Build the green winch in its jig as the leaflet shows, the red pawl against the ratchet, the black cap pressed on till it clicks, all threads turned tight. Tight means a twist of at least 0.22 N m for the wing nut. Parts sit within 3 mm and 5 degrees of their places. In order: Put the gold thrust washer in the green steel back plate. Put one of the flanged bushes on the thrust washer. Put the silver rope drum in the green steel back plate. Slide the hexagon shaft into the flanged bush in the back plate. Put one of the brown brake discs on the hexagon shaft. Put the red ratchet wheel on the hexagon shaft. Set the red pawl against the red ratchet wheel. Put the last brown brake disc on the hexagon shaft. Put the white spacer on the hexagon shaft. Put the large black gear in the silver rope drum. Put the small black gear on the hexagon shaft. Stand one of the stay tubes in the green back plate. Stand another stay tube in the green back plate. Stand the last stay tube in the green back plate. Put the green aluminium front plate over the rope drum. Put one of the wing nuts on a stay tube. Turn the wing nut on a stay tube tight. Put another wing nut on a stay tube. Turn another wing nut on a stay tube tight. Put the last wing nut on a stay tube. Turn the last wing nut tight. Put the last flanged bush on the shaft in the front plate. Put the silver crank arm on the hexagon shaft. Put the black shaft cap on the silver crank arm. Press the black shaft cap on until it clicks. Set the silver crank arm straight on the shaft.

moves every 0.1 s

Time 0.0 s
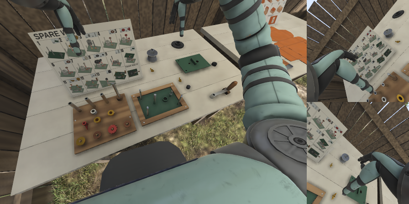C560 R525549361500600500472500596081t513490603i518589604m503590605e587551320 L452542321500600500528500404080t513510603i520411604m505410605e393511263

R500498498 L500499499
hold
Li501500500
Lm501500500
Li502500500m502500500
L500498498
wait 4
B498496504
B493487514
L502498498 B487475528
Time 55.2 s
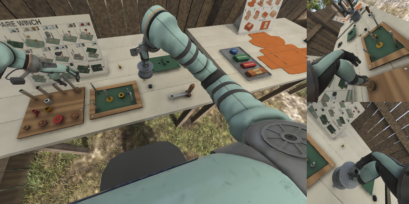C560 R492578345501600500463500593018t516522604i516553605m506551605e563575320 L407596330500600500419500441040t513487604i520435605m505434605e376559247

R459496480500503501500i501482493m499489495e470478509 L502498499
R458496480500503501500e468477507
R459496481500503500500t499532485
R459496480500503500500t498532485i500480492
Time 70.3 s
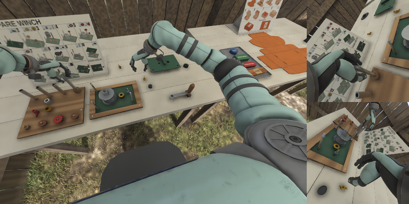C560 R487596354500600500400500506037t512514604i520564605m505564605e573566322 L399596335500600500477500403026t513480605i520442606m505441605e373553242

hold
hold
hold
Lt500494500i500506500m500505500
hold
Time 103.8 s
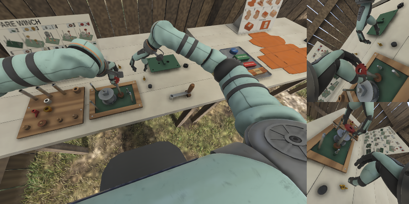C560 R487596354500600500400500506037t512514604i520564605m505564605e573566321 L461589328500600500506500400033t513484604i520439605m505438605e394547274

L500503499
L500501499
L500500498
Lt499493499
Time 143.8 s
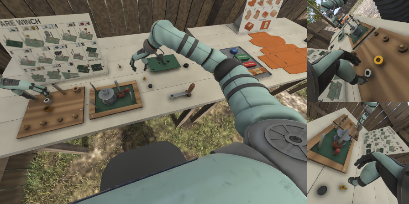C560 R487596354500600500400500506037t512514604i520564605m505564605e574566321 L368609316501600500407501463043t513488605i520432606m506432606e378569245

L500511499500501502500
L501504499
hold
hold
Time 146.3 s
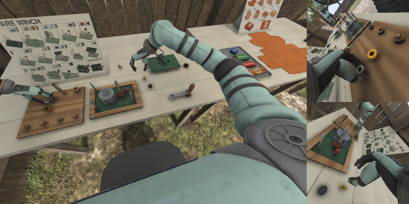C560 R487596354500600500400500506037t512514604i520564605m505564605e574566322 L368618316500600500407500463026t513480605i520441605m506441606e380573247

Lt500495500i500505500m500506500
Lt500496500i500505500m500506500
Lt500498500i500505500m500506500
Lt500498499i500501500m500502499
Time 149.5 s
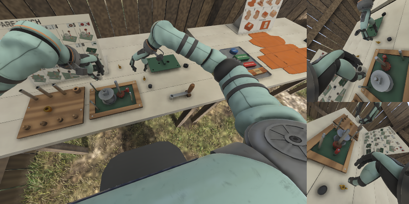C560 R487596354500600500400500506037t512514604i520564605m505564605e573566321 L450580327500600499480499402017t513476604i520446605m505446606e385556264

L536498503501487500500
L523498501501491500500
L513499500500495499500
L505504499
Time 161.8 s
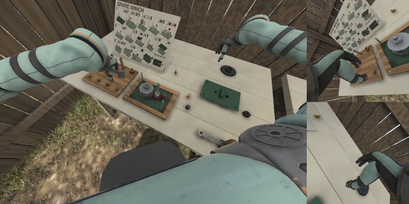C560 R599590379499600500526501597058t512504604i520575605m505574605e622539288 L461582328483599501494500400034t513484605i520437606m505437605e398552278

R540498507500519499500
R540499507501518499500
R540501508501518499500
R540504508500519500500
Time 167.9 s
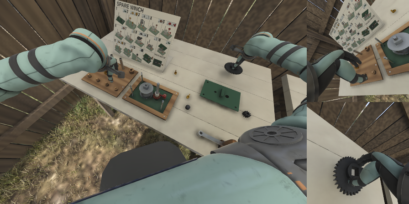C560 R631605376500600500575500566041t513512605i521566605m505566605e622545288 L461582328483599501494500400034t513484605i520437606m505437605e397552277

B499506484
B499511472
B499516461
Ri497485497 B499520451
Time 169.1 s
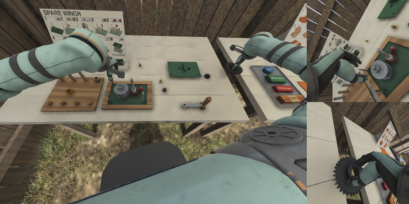C560 R631605377500600500575500566041t513512605i520566605m505566605e622545292 L461582328483599501494500400034t513484605i520437606m505437605e397552275

B499527433
B499524440
B499521447
B499517456
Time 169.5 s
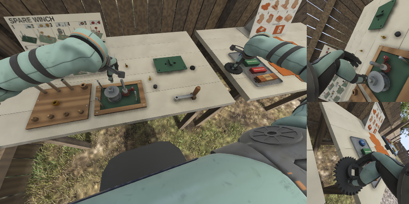C560 R631605377500600500575500566041t513512605i520566605m505566605e622545290 L461582328483599501494500400034t513484605i520437606m505437605e398552276

B499513467
B499509478
B499504489
hold
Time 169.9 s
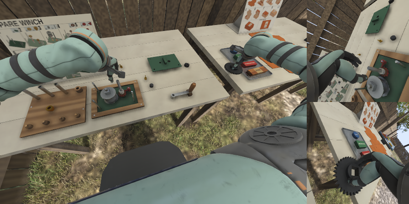C560 R631605377500600500575500566041t513512605i520566605m505566605e623545288 L461582328483599501494500400034t513484605i520437606m505437605e398552278

hold
hold
hold
hold
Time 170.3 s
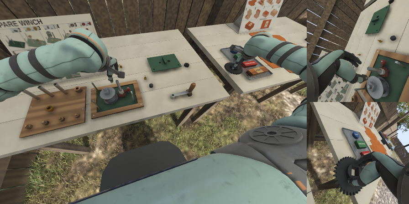C560 R631605376500600500575500566041t513512605i520566605m505566605e622545287 L461582328483599501494500400034t513484605i520437606m505437605e397552277

hold
Rt501528492i499486497
hold
hold
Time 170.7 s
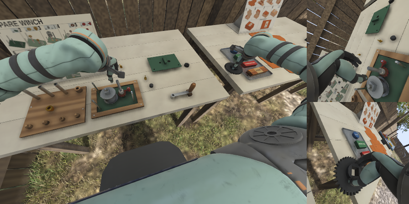C560 R631605376500600500575500566041t512512604i521566605m505566605e622545287 L461582328483599501494500400034t513484605i520437606m505437605e398552277

hold
hold
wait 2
R498493498 L498498498500501500500
R495488497500499500500 L495498498500502500500
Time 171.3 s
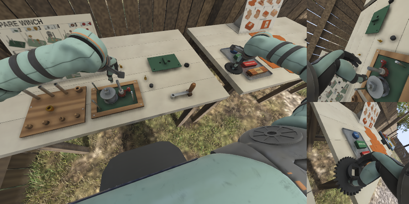C560 R631605376500600500575500566041t512512604i521566605m505566605e622545287 L461582328483598501493500400034t513484605i520437606m505437605e397552277

R488478495500496500500 L488499499500505499500
R481467493500493500500 L481499499500508498500
R472459490500491500500 L473498499500511497500
R464457488500488500500 L468498500500514497500
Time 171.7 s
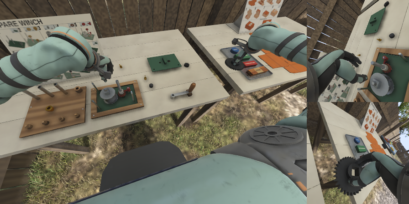C560 R623593374500600500569500573041t512513604i521566605m505566605e623537284 L453582328485599502482500402034t513484605i520437606m505437605e390556270

R459462487500486500500 L466499501500516497500
R456469487500485500500t503528493 L466499501499516497500
R455479486500485500500 L466499501499516497500
R454488486500484501500 L466499502499517497500
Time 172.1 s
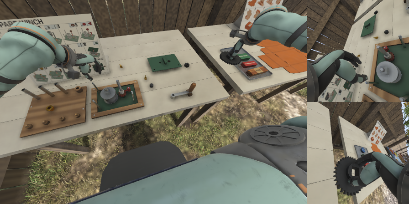C560 R605581369501600500551500586041t512512604i521566605m505566605e624530281 L439582330491600504458500409034t513484605i520437606m505437605e381560258

R453494486500484501500 L466499501499517497500e491509482
R453496486500484500500 L466499501499516498500e494508487
R453497486500484500500 L466503501498516498500e497507491
R453497486500484501500 L466509501498516498500
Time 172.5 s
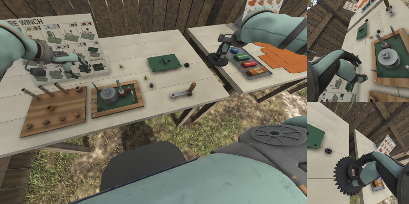C560 R585581363501600500529500596041t512512604i521566605m505566605e624530282 L424583331497600503437500422034t513484605i520437606m505437605e378563251

R453496486500484501500 L468518501498515498500
R453497485500484500500 L471524501498514499500
R453497485500484500500 L476523501499511499500
R453496486499484501500t504528493 L483519500499508499500
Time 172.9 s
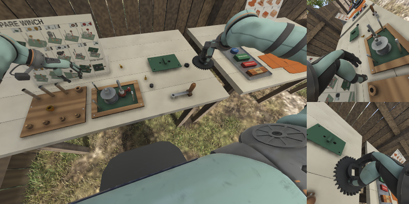C560 R564581358501600500506500600041t512512604i521566605m505566605e622536287 L412593332500600500422501437034t513484605i520437606m505437605e379568250

R454496486499484501500 L491511499500505500500
R454497486500484500500 L496504499500502501500
R454497486500484501500 L499500498
R454497486500484501500
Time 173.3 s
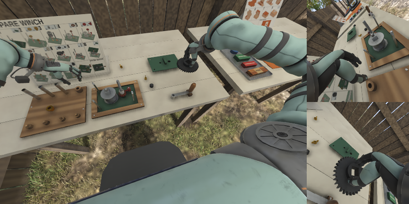C560 R544581352501600500481500598041t513512604i521566605m505566605e616544297 L410596332500600500420500441034t513484605i520437606m505437605e380570250

R455496486500484501500
R454496486500484500500
R454497486500484500500
R454497485500484501500
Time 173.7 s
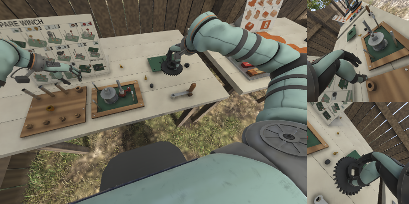C560 R524581346501600500458501591041t513512604i521566605m505566605e605550308 L410596332500600500420500440034t513484605i520437606m505437605e380570250

R455497485500485501500
R455497486500485501500
R455497486500484501500
R455497486500484500500
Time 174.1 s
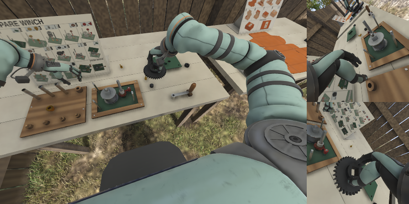C560 R504581341500600500438500578041t513512604i521566605m505566605e591555318 L410596332500600500420500440034t513484605i520437606m505437605e380570250

R455496486500484500500
R456496486500484501500e460512512
R456497486500484501500
R456497486500485501500
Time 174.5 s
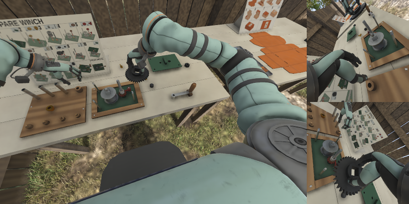C560 R484581335501600500420501561041t513512604i521566605m505566605e573558323 L410596332500600500420500440034t513484605i520437606m505437605e380569250

R455497486501485501500
R456497486500484501500t501528493i497486498
R457497487500485501500
R458496487500485501500
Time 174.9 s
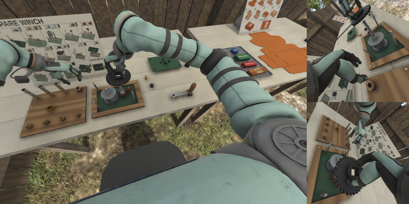C560 R464581329501600500408501540041t513512604i520566605m505566605e555560325 L410596332500600500420500440034t513484605i520437606m505437605e380569250

R463496489500487501500
R470497491500489501500
R479500493500492501500e478509494
R487504495500495501500e486511495
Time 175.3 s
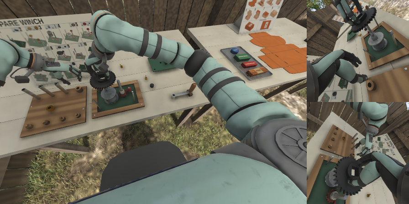C560 R449581325501600500403501524041t513512604i520566606m505566605e542561323 L410596332500600500420500440034t513484605i520437606m505437605e381569250

R495512497e495512496
R499519499e500515496
R501520499e502516496
R502519499e502515496
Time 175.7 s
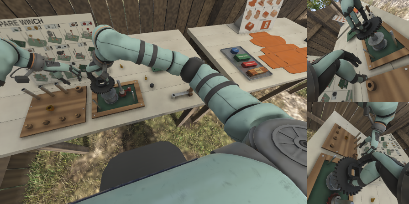C560 R447590325500600500402500522041t513512604i520566606m505566605e541567321 L410596332500600500420500440034t513484605i520437606m505437605e380569250

R502512499e502510497 L501498499
R501504499e501505498
R501500499e500502499
hold
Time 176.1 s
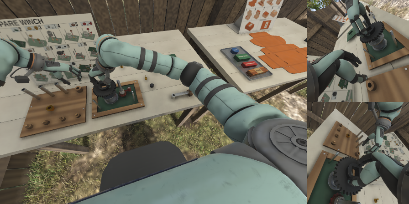C560 R447594325500600500402500522041t513512604i520566606m505566605e541570320 L410596332500600500420500440034t513484605i520437606m505437605e380569250

hold
hold
hold
R502496499
R504496499t501528492i499485497 L502498499
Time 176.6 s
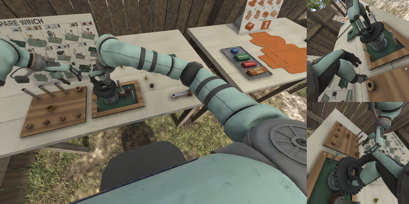C560 R447594325500600500402500522041t513512604i520566606m505566605e541570320 L410596332500600500420500440034t513484605i520437606m505437605e380569250

L503497499
hold
hold
R501502499499498500500
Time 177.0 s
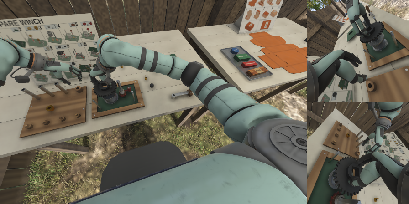C560 R448594325500600500402500522041t512512604i520566605m505566605e542570320 L410596332500600500420500440034t513484605i520437606m505437605e380569250

R502506499
R502506499499499500500
R502505499
R501503499
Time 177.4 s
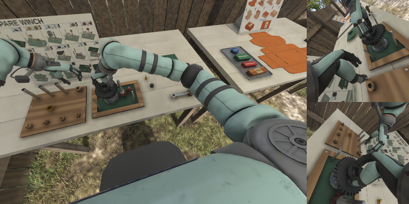C560 R448598325501600498402501520041t512512604i520566605m505566605e542572319 L410596332500600500420500440034t513484605i520437606m505437605e380569250

R501501499
R502501499
R502501499
hold
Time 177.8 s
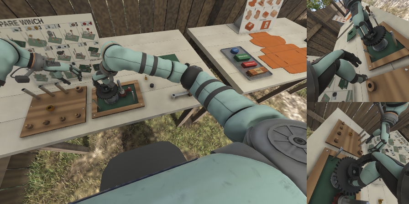C560 R448600325501600498402501520041t512512604i520566605m505566605e542574319 L410596332500600500420500440034t513484605i520437606m505437605e380569250

R501498499
hold
hold
hold
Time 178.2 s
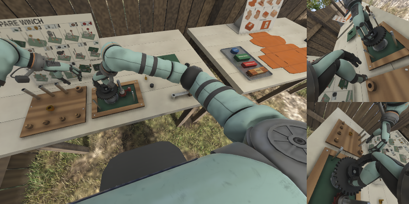C560 R448601325501600498402501520041t512512604i520566605m505566605e542574319 L410596332500600500420500440034t513484605i520437606m505437605e380569250

R502501499500501500500
R501505499500502500500
R501505499500502500500
R501503499500502501500
